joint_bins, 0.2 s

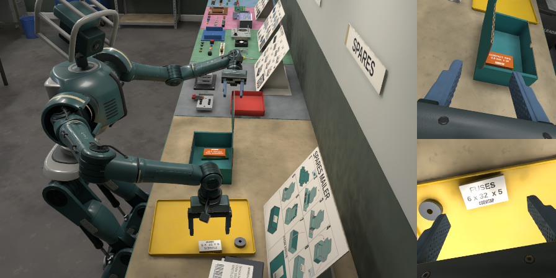R joints 104 57 -120 78 -78 75 -81, 510 -411 76, -1 0 -100, -99 -14 1, 97. L joints 61 38 -25 55 -72 103 -74, 560 267 203, -1 -88 -47, -100 0 3, 60. Torso joints 350. Base. Camera 575 -1247 944, -7 84 -54, 100 8 0

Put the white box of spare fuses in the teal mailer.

113 125 128 120 127 115 124 219 128 128 128 128 128 128 128 138 128 128 128 128
